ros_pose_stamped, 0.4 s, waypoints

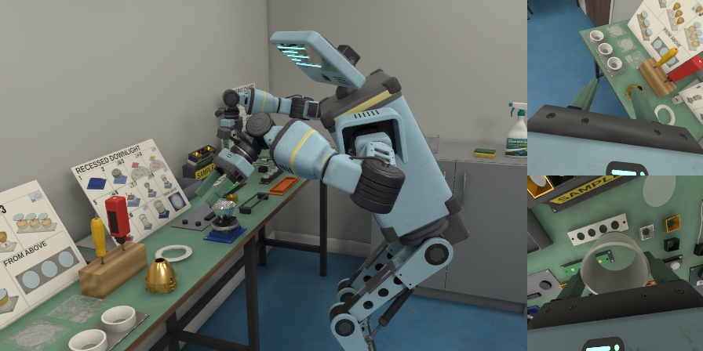R 580 -458 165, 1 0 -100, -39 -92 0, 95. L 480 524 276, 63 41 -65, 55 -84 0, 60. Base. Camera 229 1570 647, 10 -95 -29, -99 -10 -3
right_pose: {position: {x: 0.5796, y: -0.4575, z: 0.1652}, orientation: {x: 0.980, y: -0.198, z: 0.003, w: 0.000}}
right_gripper: {position: 0.0954}
left_pose: {position: {x: 0.4804, y: 0.5239, z: 0.2763}, orientation: {x: -0.872, y: -0.259, z: -0.398, w: 0.119}}
left_gripper: {position: 0.0598}
base: {forward: 0.0000, left: 0.0000, turn_left: 0.000}

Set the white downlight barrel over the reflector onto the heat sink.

right_pose: {position: {x: 0.5792, y: -0.4572, z: 0.1662}, orientation: {x: 0.980, y: -0.198, z: 0.003, w: 0.000}}
right_gripper: {position: 0.0800}
left_pose: {position: {x: 0.4800, y: 0.5243, z: 0.2763}, orientation: {x: -0.872, y: -0.259, z: -0.398, w: 0.119}}
base: {forward: -0.0253, left: 0.0638, turn_left: 0.067}
